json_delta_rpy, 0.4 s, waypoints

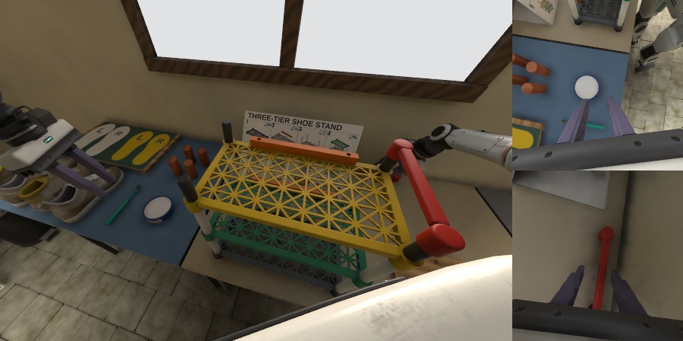R 494 -653 41, 34 10 -93, 84 -48 25, 56. L 529 303 219, -5 -26 -96, -98 20 0, 38. Base. Head -15 47. Camera 147 -21 585, 66 -18 -73, -26 -97 0

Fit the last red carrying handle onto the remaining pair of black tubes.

{"right": {"position": {"x": 0.9, "y": 0.2, "z": -15.6}, "rotation": {"roll": -0.1, "pitch": 0.0, "yaw": 0.0}}, "left": {"position": {"x": 0.0, "y": 0.1, "z": 0.0}}, "base": {"forward": -0.1, "left": 0.0, "turn_left": 0.0}}
